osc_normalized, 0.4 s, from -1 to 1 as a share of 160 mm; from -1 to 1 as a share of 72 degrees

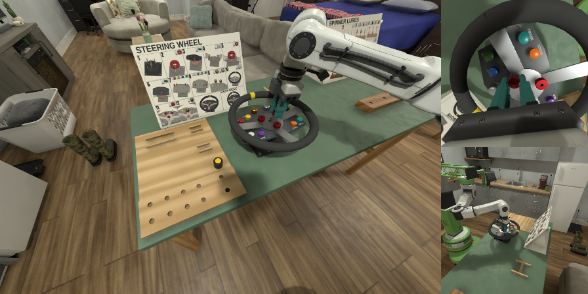R 821 -175 113, 0 0 -100, -97 26 0, 23. Base. Camera 512 166 435, 58 -24 -78, -39 -92 0

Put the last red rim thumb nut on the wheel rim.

[0.002, 0.000, -0.001, -0.001, 0.001, -0.525, 0.19, 0.000, 0.000, 0.000]
